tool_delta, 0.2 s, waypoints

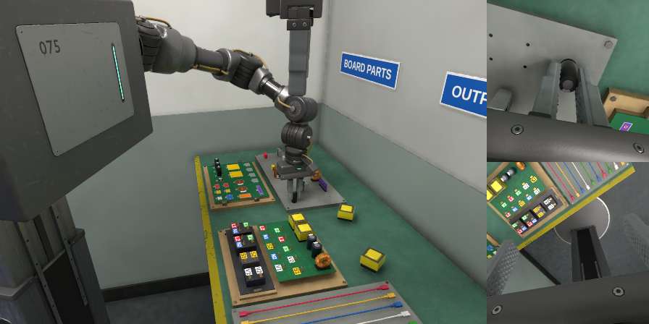R 75 75 441, 0 100 0, -20 0 -98, 110. L 152 533 892, 0 100 1, -98 1 -22, 17. Base. Camera 564, -1 42 91, 100 3 0

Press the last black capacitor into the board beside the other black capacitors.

L500500499500500500483
